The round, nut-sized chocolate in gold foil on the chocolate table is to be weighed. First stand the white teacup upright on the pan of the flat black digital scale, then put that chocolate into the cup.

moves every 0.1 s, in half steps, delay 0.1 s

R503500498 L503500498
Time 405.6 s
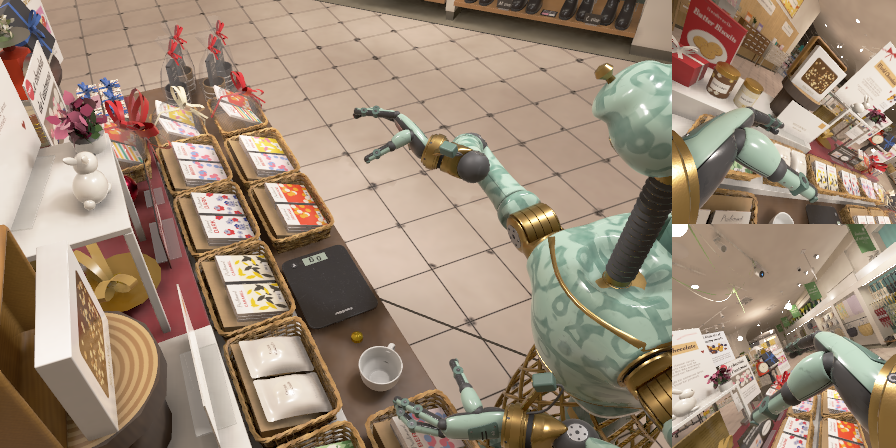C544 R510647457401511487484463592081t513490603i518589604m503590605e568679487 L530680351450514585584483552081t513510603i518411604m503411605e613666292

R503496498 L503496498
R504484500e500486500 L502486499e497486499
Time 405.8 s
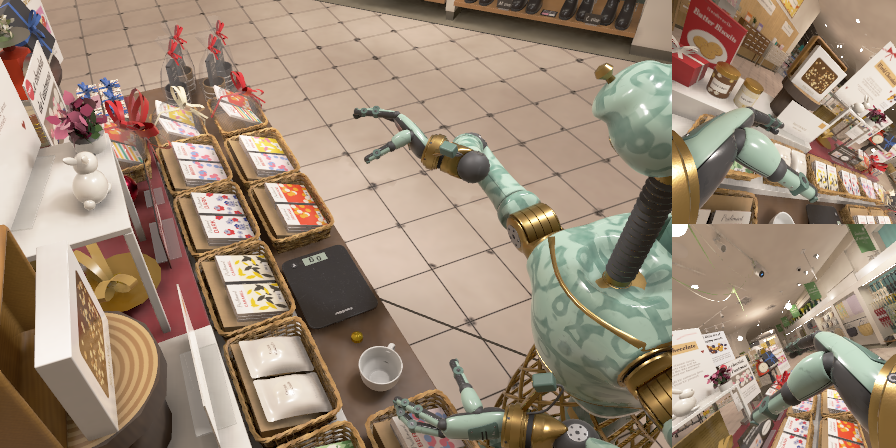C544 R510647457401511487484463592081t513490603i518589604m503590605e568679487 L530680351450514585584483552081t513510603i518411604m503411605e613666292

R503472501e500472500 L503472501e496472500
R502462499e500460500 L504460500e498460501
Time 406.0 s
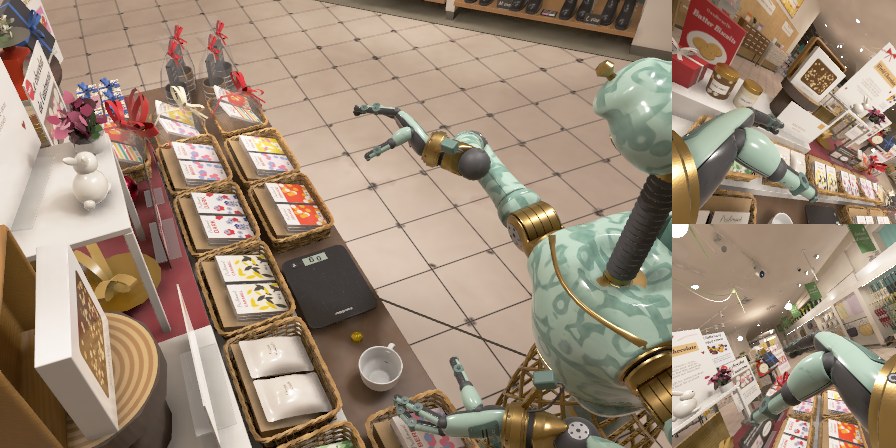C544 R510644457401511487484463592081t513490603i518589604m503590605e568677487 L529678351450514585584483552081t513510603i518411604m503411605e613664292

R503450498e499452498 L503450498e501454502
R504450500e499452498 L503450498e499454503
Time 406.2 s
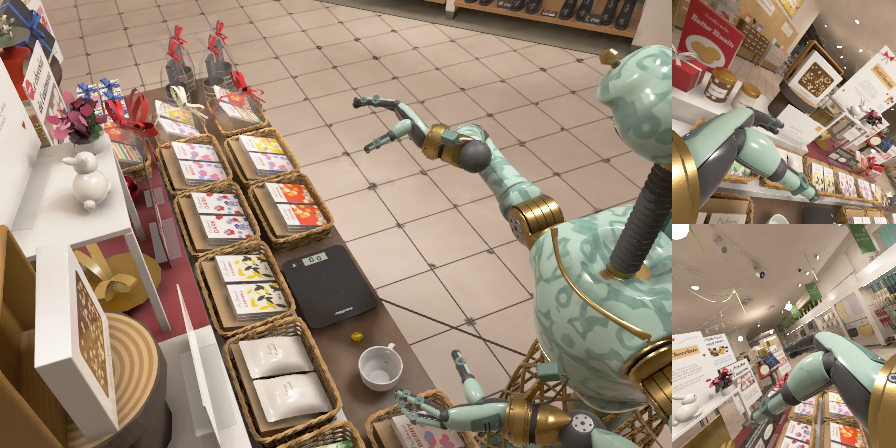C544 R510640457401511487484463592081t513490603i518589604m503590605e568673487 L530673351450514585584483552081t513510603i518411604m503411605e613660292

R504454500e499454498 L503454498e498456501
R503456498e500456500 L502458499e497458499
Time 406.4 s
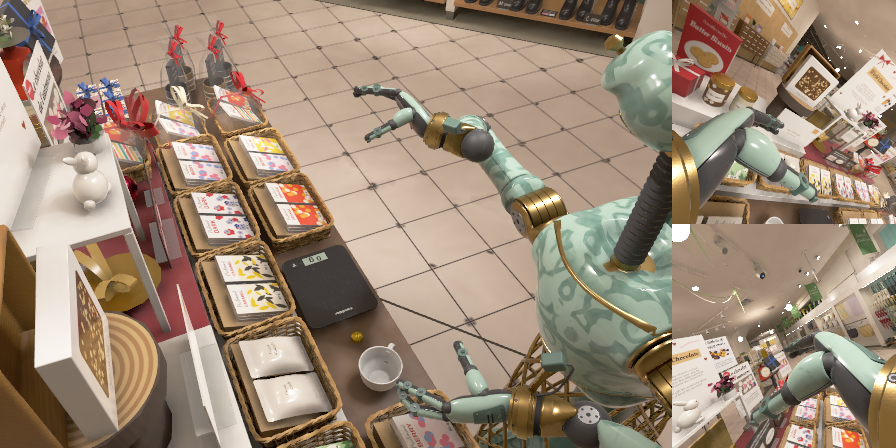C544 R510634457401511487484463592081t513490603i518589604m503590605e568668487 L530668351450514585584483552081t513510603i518411604m503411605e613655292

R502460499e499458498 L502460499e497460499
R502460499e500460500 L503460498e498460501
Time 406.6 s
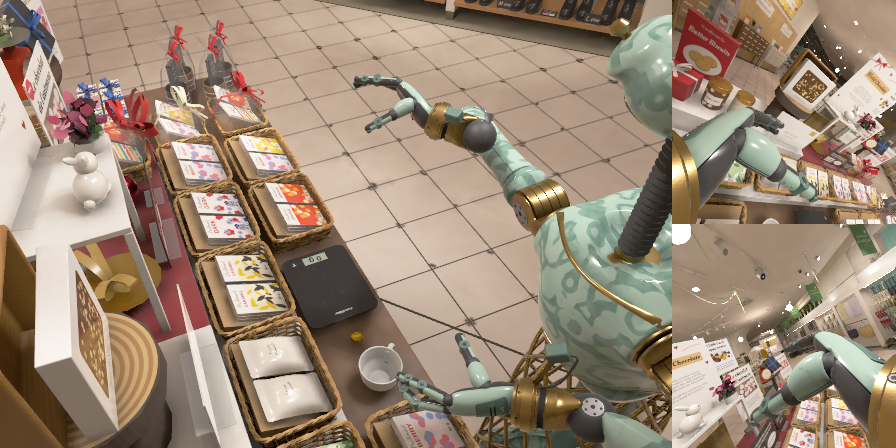C544 R510629457401511487484463592081t513490603i518589604m503590605e568663487 L529663351450514585584483552081t513510603i518411604m503411605e613650292

R503460498e500460500 L503460498e498460501
R504460500e500460500 L504462500e497462499
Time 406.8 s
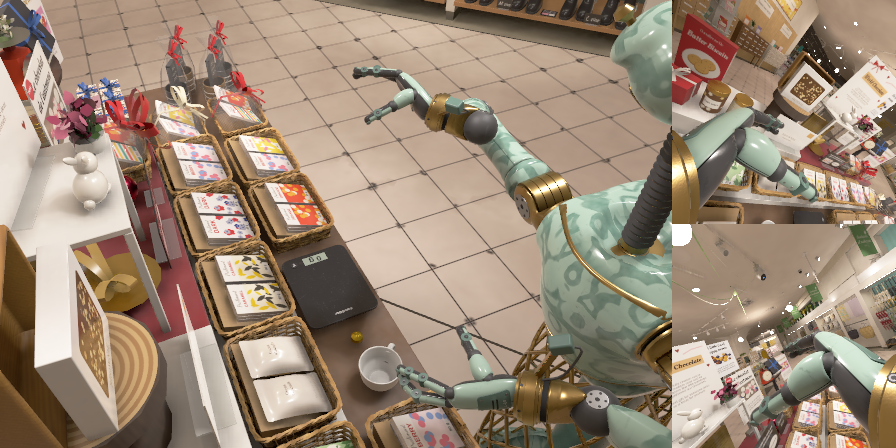C544 R510625457401511487484463592081t513490603i518589604m503590605e568659487 L529659351450514585584483552081t513510603i518411604m503411605e613646292

R504460500e500460500 L504462500e497460499
R503460498e499458498 L503460498e497458499
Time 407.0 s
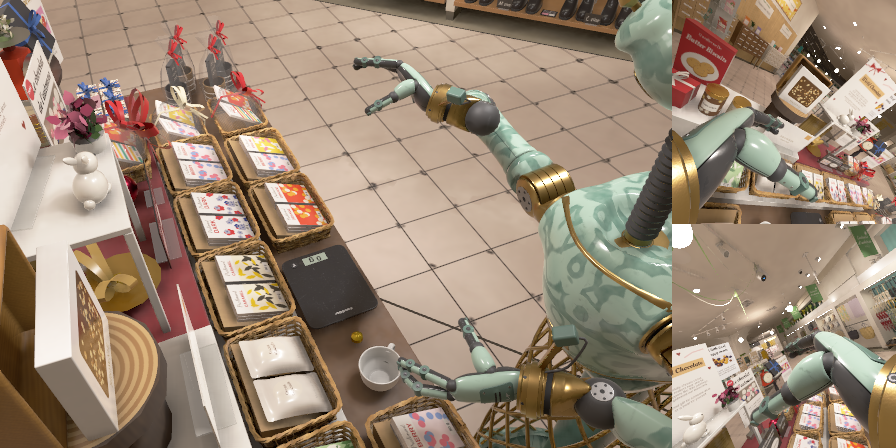C544 R510621457401511487484463592081t513490603i518589604m503590605e568654487 L530655351450514585584483552081t513510603i518411604m503411605e613641292

R503458498e499456498 L502458499e497458499
R503462498e500462500 L502462499e496462500
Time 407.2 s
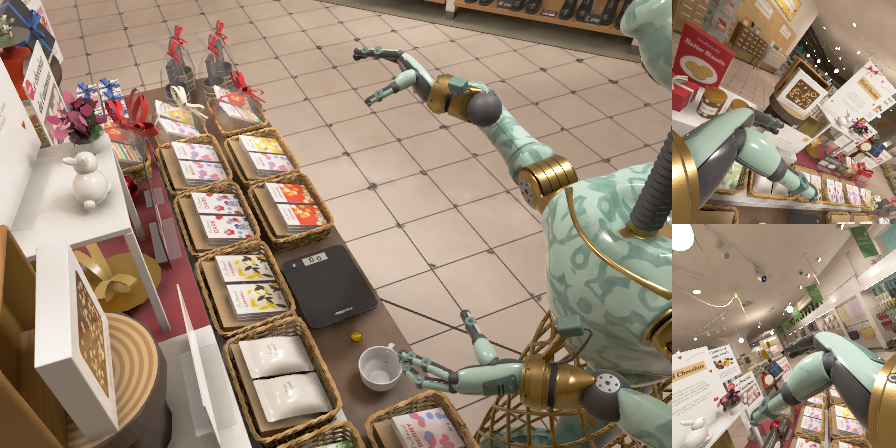C544 R510616457401511487484463592081t513490603i518589604m503590605e568650487 L530650351450514585584483552081t513510603i518411604m503411605e613637292

R504474500e500470500 L503474498e495470499
R504488500 L503488498e497486495
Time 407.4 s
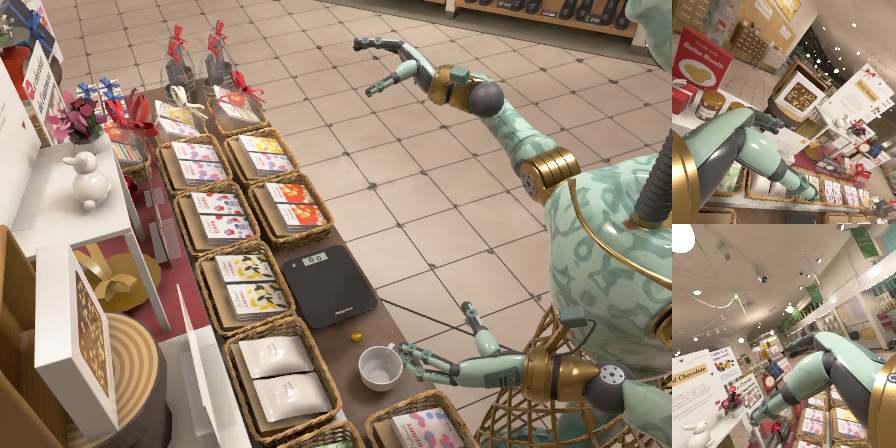C544 R510612457401511487484463592081t513490603i518589604m503590605e568645487 L529646351450514585584483552081t513510603i518411604m503411605e613633292

Le498498497
R502498499
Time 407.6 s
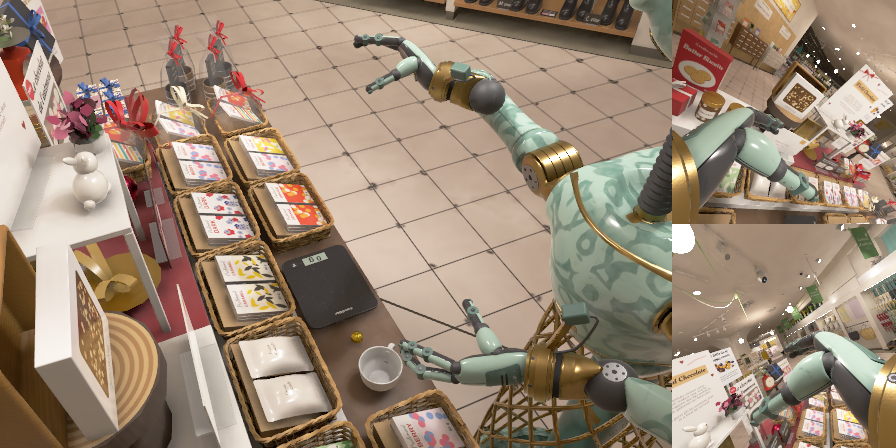C544 R510612457401511487484463592081t513490603i518589604m503590605e568644487 L530645351450514585584483552081t513510603i518411604m503411605e613631292

hold
hold
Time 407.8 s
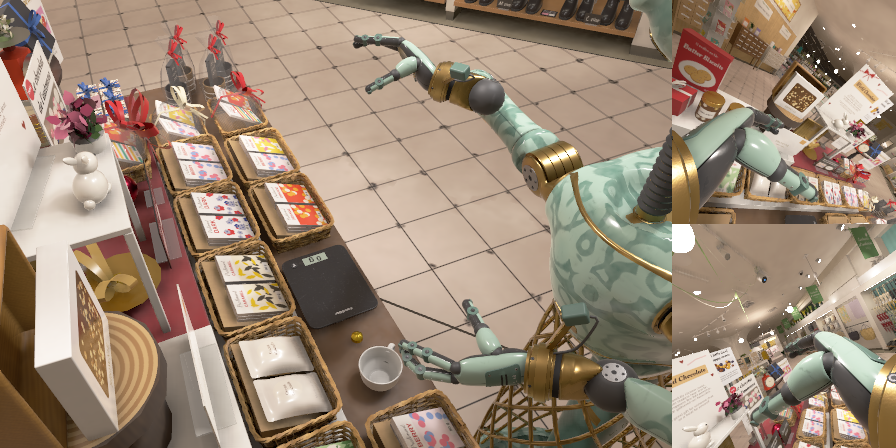C544 R510612457401511487484463592081t513490603i518589604m503590605e568644487 L529646351450514585584483552081t513510603i518411604m503411605e613631292

R485520483508498493500
R466542467515496486500
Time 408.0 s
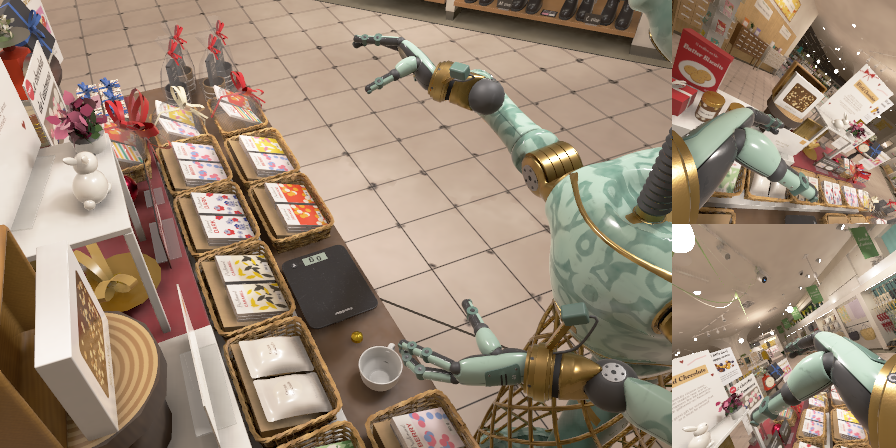C544 R510612456401512487484463591081t513490603i518589604m503590605e568644487 L529646351450514585584483552081t513510603i518411604m503411605e613631292

R456558457518492483500e479488489
R452570451518488480500
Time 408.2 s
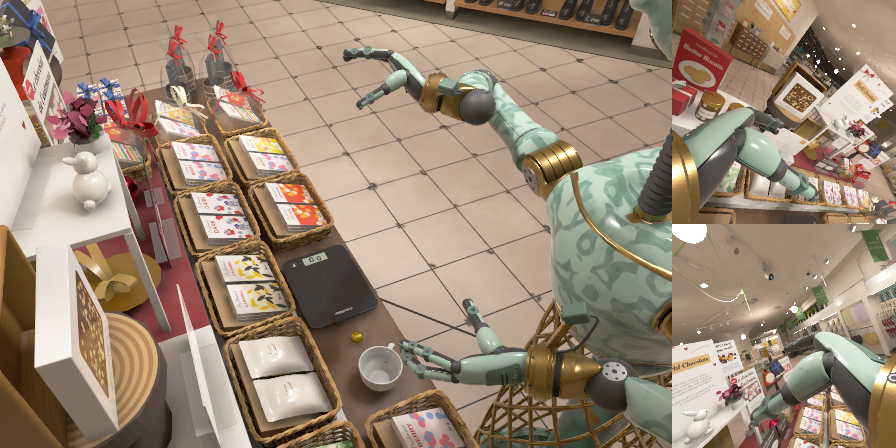C544 R505618452403518487480458589081t513490603i518589604m503590605e567642486 L530645351450514585584483552081t513510603i518411604m503411605e613631292

R457578451517488478500
R466580450516486479500
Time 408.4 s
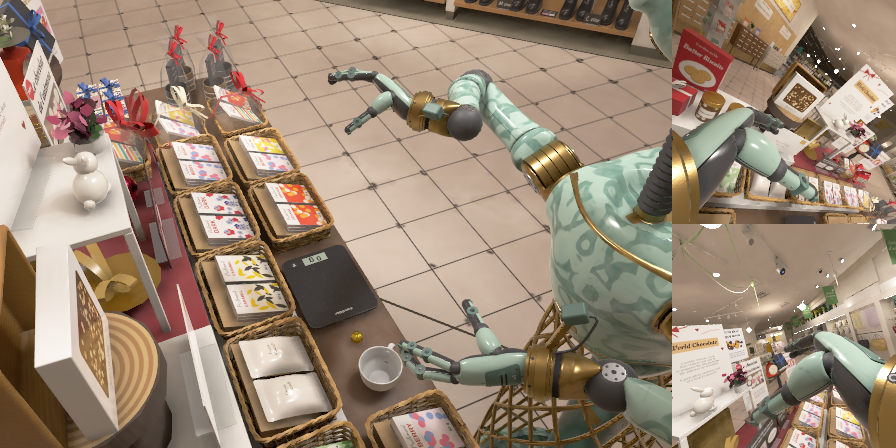C544 R499627447405527484472454584081t513490603i518589604m503590605e564641485 L529646351450514585584483552081t513510603i518411604m503411605e613631292

R474584453516484479500
R480588454513484478500
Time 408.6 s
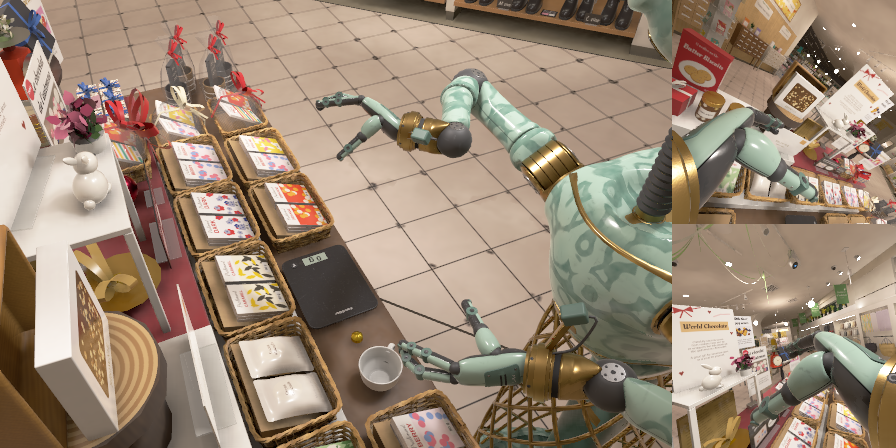C544 R495636441408535481465452580081t513490603i518589604m503590605e562639483 L529646351450514585584483552081t513510603i518411604m503411605e613631292

R487590454510484478500
R493592457510484478500
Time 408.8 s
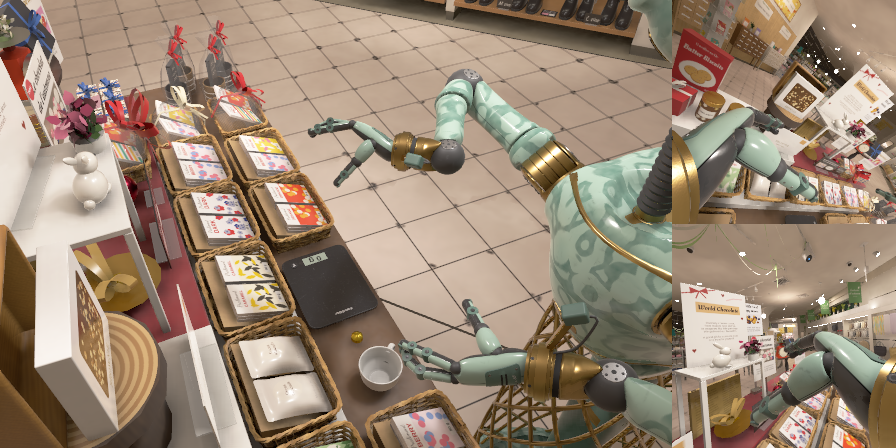C544 R493646436413543477456451576081t513490603i518589604m503590605e559639481 L529646351450514585584483552081t513510603i518411604m503411605e613631292

R499594459508484479500
R504594460506484478500
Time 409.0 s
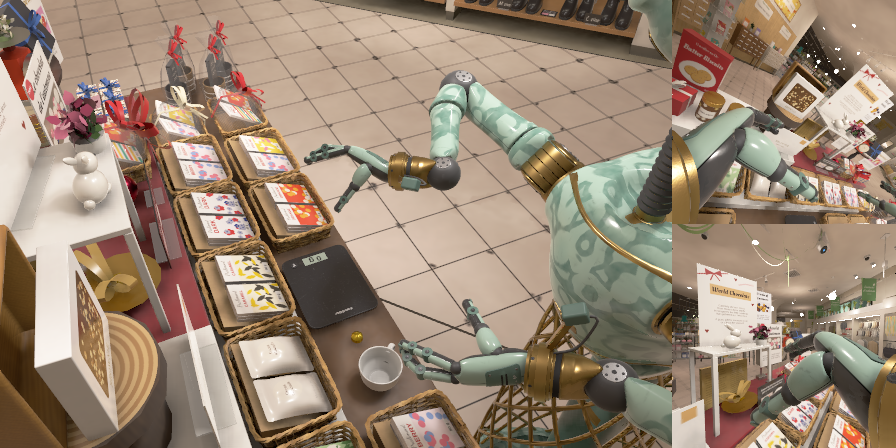C544 R492657432418551474448452571081t513490603i518589604m503590605e556638479 L529646351450514585584483552081t513510603i518411604m503411605e613631292

R512594462505484476500
R521594464505484476500
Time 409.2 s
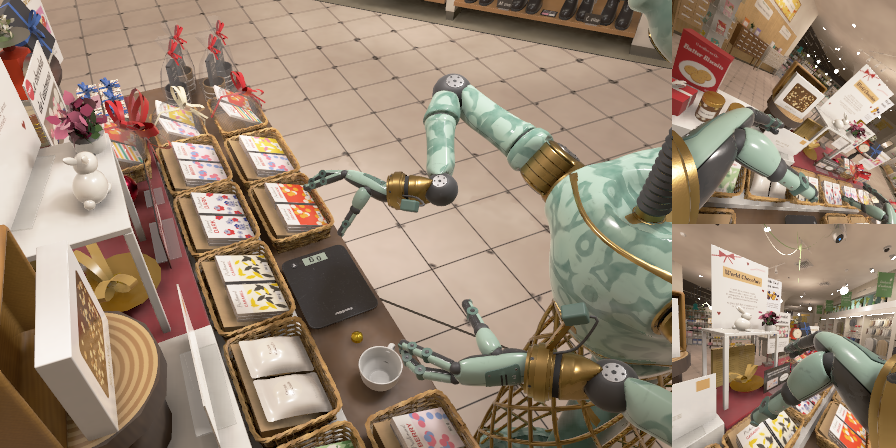C544 R493668427424558471440456567081t513490603i518589604m503590605e552638476 L529646351450514585584483552081t513510603i518411604m503411605e613631292

R527594468505484476500
R532592467502484476500
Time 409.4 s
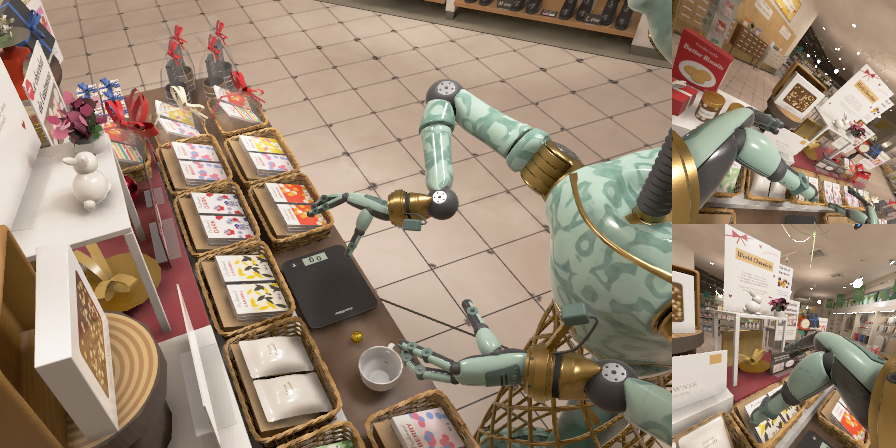C544 R495678423431565467433460562081t513490603i518589604m503590605e549639473 L529646351450514585584483552081t513510603i518411604m503411605e613631292

R537590469499484475500
R544588472499486475500
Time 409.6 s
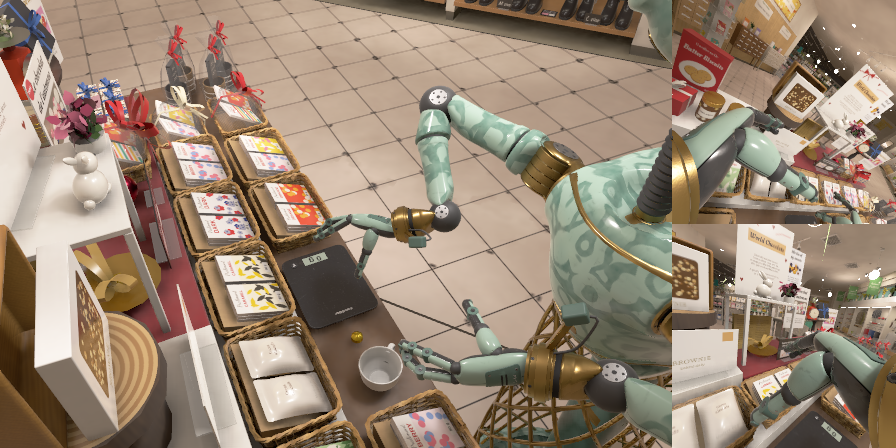C544 R499689419439571464426466558081t513490603i518589604m503590605e546641470 L529646351450514585584483552081t513510603i518411604m503411605e613631292

R549586473499486475500
R553584475497486476500
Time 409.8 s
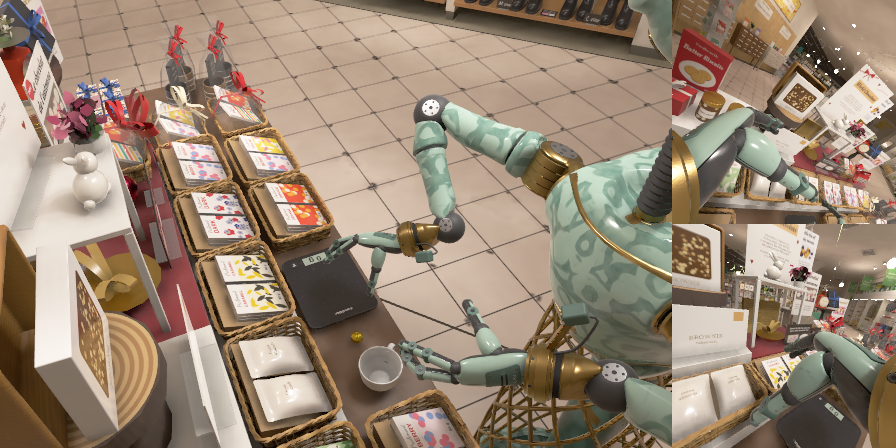C544 R504699416448576461420473554081t513490603i518589604m503590605e543643467 L529646351450514585584483552081t513510603i518411604m503411605e613631292

R557580478497488476500
R559572479497490476500
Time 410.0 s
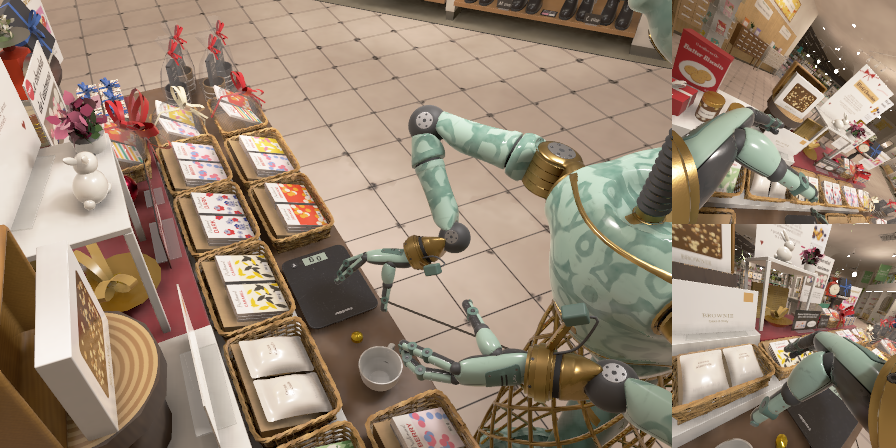C544 R510708413457579457416481550081t513490603i518589604m503590605e541647464 L529646351450514585584483552081t513510603i518411604m503411605e613631292

R557562482497490479500
R552552485496492481500e495532487
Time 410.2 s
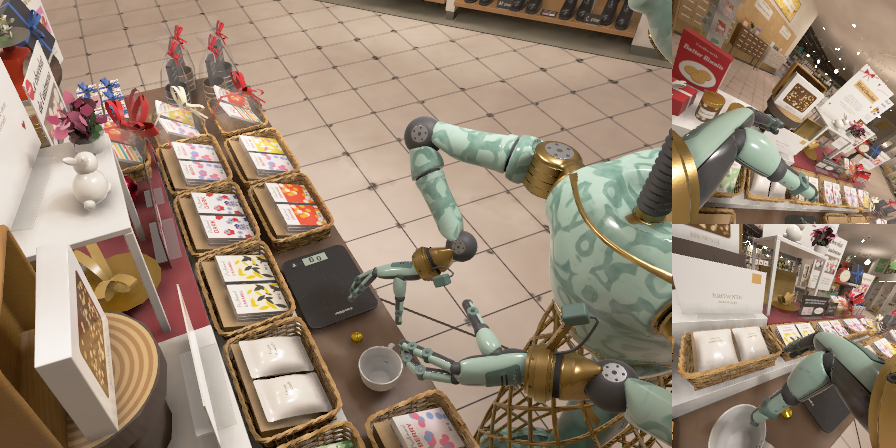C544 R516716411465582455413489548081t513490603i518589604m503590605e539651461 L529646351450514585584483552081t513510603i518411604m503411605e613631292

R543540491497494483500e498524492
R534530494497496488500e499518494
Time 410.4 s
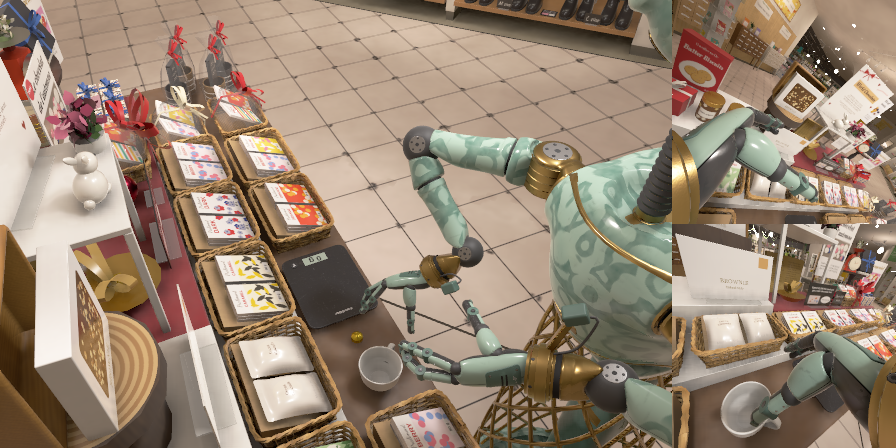C544 R522721409472584453411495545081t513490603i518589604m503590605e538655460 L529646351450514585584483552081t513510603i518411604m503411605e613631292

R521516497
R509504499499498498500
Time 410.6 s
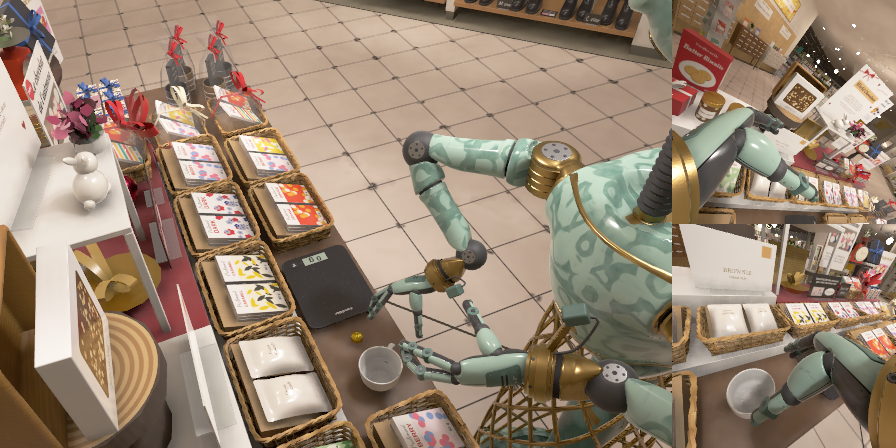C544 R525724409475584452410499544081t513490603i518589604m503590605e538657459 L530645351450514585584483552081t513510603i518411604m503411605e613631292

R503500501
hold
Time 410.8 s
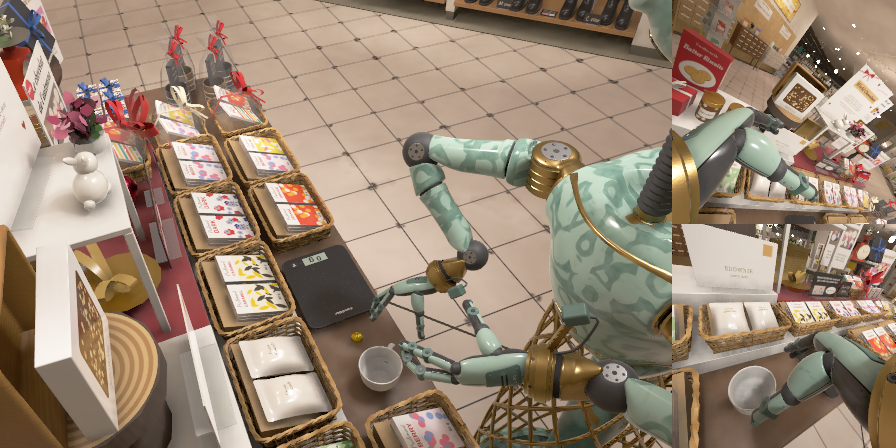C544 R525724408476584451410500544081t513490603i518589604m503590605e538658459 L529645351450514585584483552081t513510603i518411604m503411605e613631292

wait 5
Rt500496498i501509496m500513497
Ri502507497
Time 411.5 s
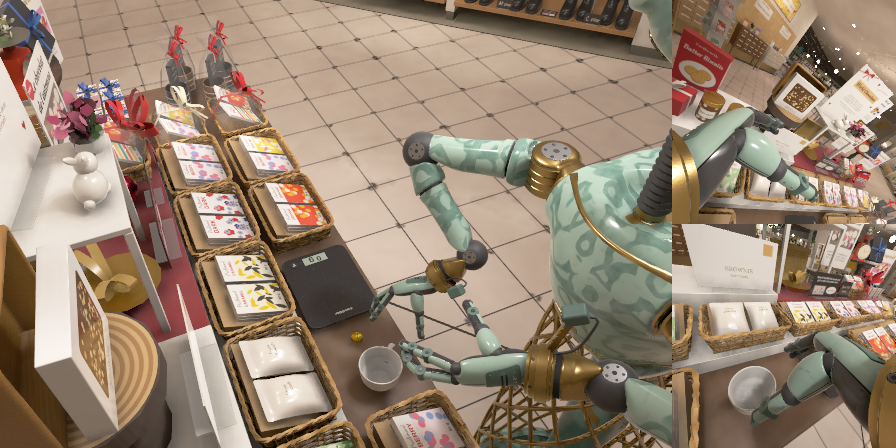C544 R525724408476584452410500544081t513490603i518589604m503590605e538657459 L529646351450514585584483552081t513510603i518411604m503411605e613631292

Ri502507497m500511497
Ri501507496m500506498
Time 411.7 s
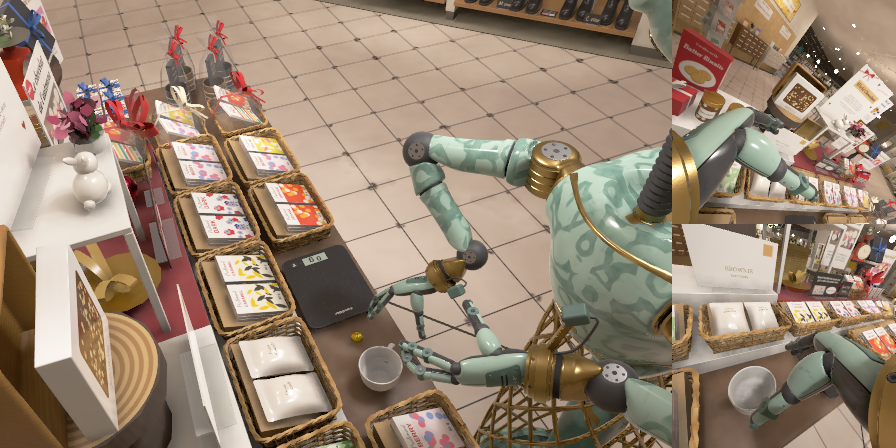C544 R525724408476584452410500544081t513486602i519594602m503599603e538657459 L529646351450514585584483552081t513510603i518411604m503411605e613631292

hold
Ri500506496
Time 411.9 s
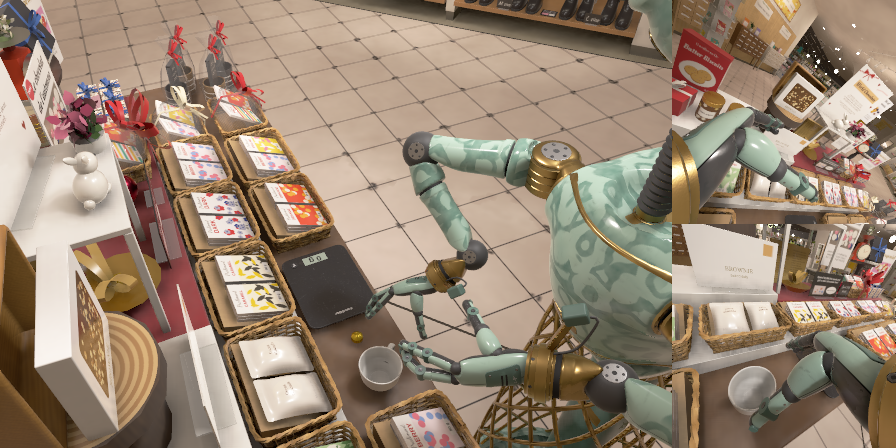C544 R525724408476584452410500544081t513486601i520597601m503603602e538657459 L529646351450514585584483552081t513510603i518411604m503411605e613631292

Ri501507496
hold
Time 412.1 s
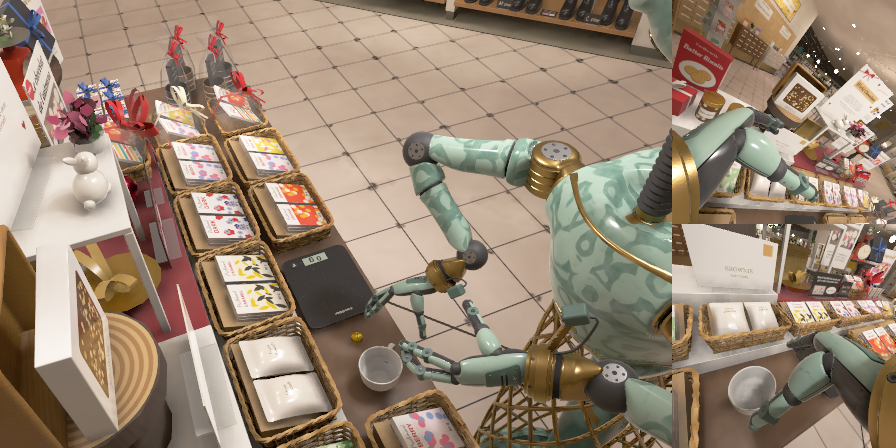C544 R525724408476584452410500544081t513486602i519598600m503605602e538657459 L529646351450514585584483552081t513510603i518411604m503411605e613631292

Rt501500501i501506496
Ri500506495
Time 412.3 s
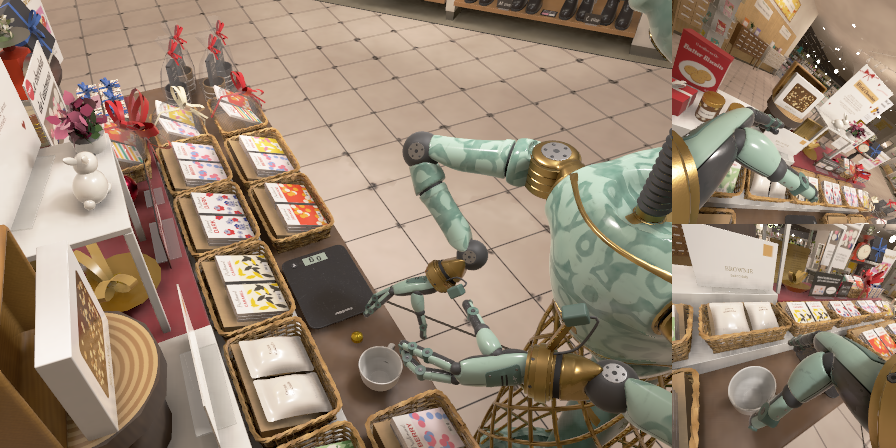C544 R525724408476584452410500544081t513486601i520603598m503605602e538657459 L529646351450514585584483552081t513510603i518411604m503411605e613631292

Rt500499500i500506495
hold
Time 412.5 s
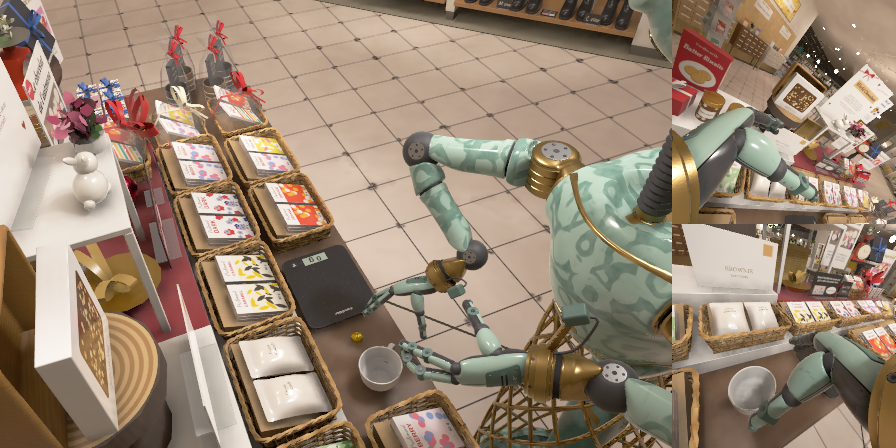C544 R525724408476584452410500544081t513486602i520604596m503605602e538657459 L529646351450514585584483552081t513510603i518411604m503411605e613631292

R503504501t500499500
R496528493i501505496
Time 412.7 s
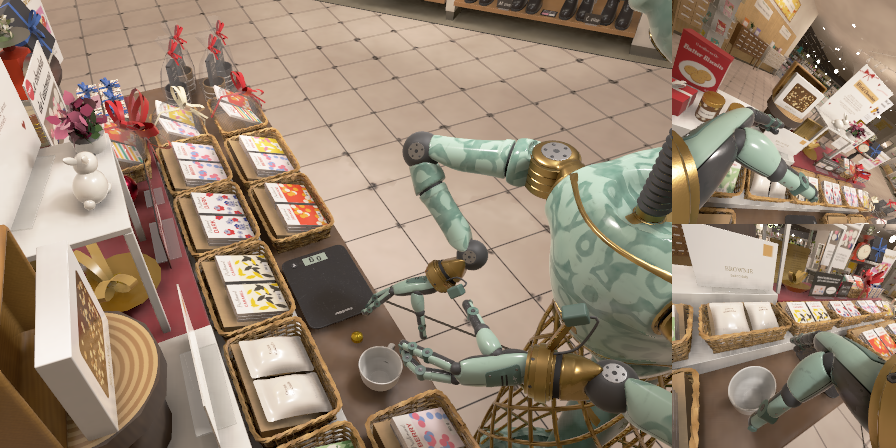C544 R525724408476584452410500544081t513485602i520607595m503605602e538657459 L529646351450514585584483552081t513510603i518411604m503411605e613631292

R488552484
R482566478
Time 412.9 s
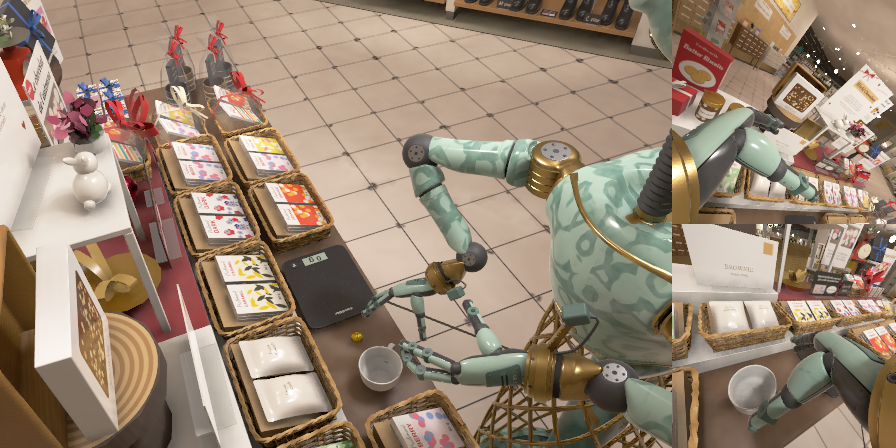C544 R525727408476584452410499544081t513485602i520608594m503605602e538659457 L530645351450514585584483552081t513510603i518411604m503411605e613631292

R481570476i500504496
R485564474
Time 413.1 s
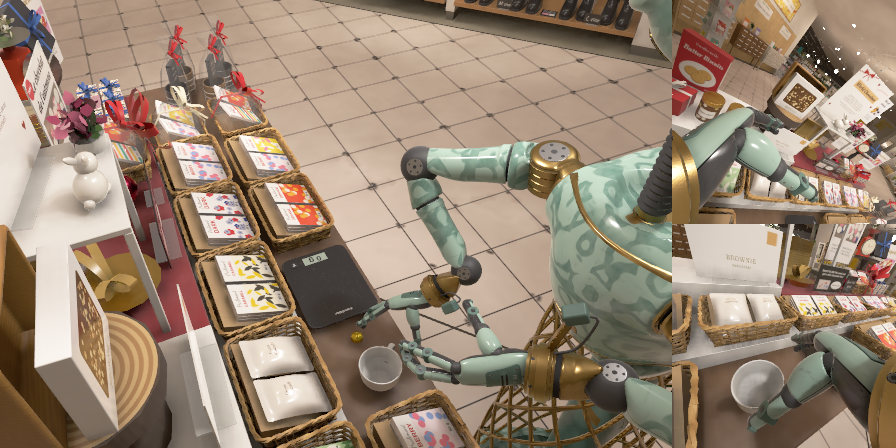C544 R523734405476584452410500544081t513485601i521610593m503605602e537663453 L529645351450514585584483552081t513510603i518411604m503411605e613631292

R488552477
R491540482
